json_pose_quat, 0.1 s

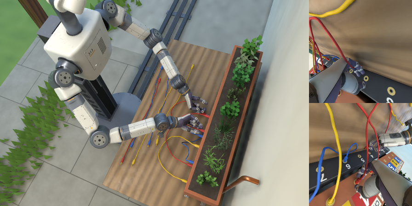R 728 -113 138, 98 -9 -16, -1 84 -54, 21, tips 15 29 124, 24 64 125, 6 66 125, -10 41 64, -21 40 57. L 704 75 46, 98 13 -15, 0 75 66, 20, tips 15 -30 124, 24 -65 126, 6 -66 125, -10 -41 62, -22 -39 57. Base. Camera 799 -553 1422, -26 35 -90, 91 40 -10
{"right": {"position": [0.728, -0.113, 0.138], "rotation": [0.612, -0.185, 0.738, -0.214], "gripper": 0.021, "thumb": [0.015, 0.029, 0.124], "index": [0.024, 0.064, 0.125], "middle": [0.006, 0.066, 0.125], "ring": [-0.010, 0.041, 0.064], "little": [-0.021, 0.040, 0.057]}, "left": {"position": [0.704, 0.075, 0.046], "rotation": [0.594, 0.221, 0.724, 0.272], "gripper": 0.020, "thumb": [0.015, -0.030, 0.124], "index": [0.024, -0.065, 0.126], "middle": [0.006, -0.066, 0.125], "ring": [-0.010, -0.041, 0.062], "little": [-0.022, -0.039, 0.057]}, "base": [0.000, 0.000, 0.000]}

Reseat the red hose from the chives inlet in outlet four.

{"right": {"position": [0.728, -0.112, 0.138], "gripper": 0.029, "thumb": [0.015, 0.025, 0.124], "index": [0.024, 0.070, 0.125], "middle": [0.007, 0.069, 0.125], "ring": [-0.010, 0.040, 0.066], "little": [-0.021, 0.040, 0.059]}, "left": {"position": [0.704, 0.076, 0.046], "gripper": 0.029, "thumb": [0.015, -0.027, 0.124], "index": [0.024, -0.074, 0.124], "middle": [0.007, -0.068, 0.125], "ring": [-0.010, -0.041, 0.064], "little": [-0.021, -0.039, 0.059]}}
